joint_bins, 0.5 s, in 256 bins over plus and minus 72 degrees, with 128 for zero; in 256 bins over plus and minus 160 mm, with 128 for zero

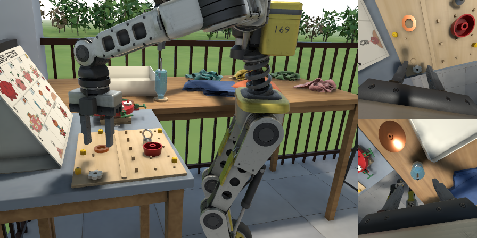R joints 129 61 -124 121 -74 82 -127, 368 -258 1047, 0 0 -100, 0 -100 0, 76. L joints 90 75 -111 93 -91 70 -79, 406 438 884, 0 -1 -100, -99 12 0, 47. Torso joints 446. Base. Camera 157 1058 1163, 9 -94 -32, -99 -10 3

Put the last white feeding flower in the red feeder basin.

128 128 128 128 128 128 128 176 126 127 118 114 134 115 122 109 127 128 128 128
